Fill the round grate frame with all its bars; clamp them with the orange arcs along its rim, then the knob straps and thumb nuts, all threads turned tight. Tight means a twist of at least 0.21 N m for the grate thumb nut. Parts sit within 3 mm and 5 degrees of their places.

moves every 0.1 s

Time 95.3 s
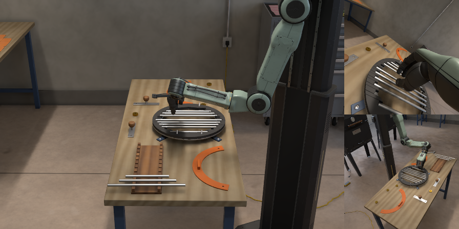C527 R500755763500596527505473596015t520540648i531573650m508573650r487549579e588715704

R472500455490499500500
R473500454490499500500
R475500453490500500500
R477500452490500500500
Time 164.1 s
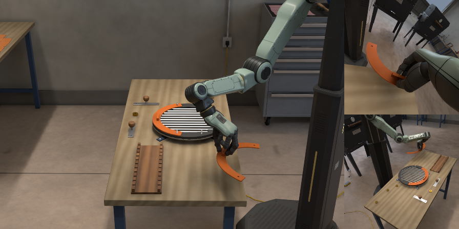C527 R547754673500600500587500450017t515536649i530570650m508574652r487552567e588694734

B550498445
B553497442
R501497501 B553497442
B551497445
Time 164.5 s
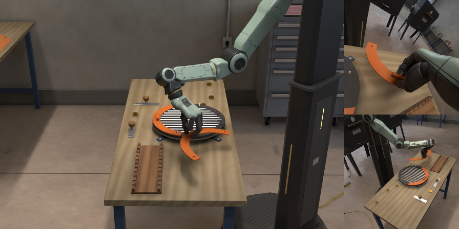C527 R519754706500600500578500437017t515536649i530570650m508574652r487552567e568694762

B545498452
B538498460
B528499470
B517499483
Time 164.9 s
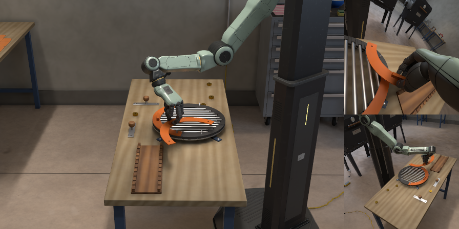C527 R499754738501600499569499427017t515536649i530570650m508574652r487552567e556694785

R503498496
hold
hold
R501497500
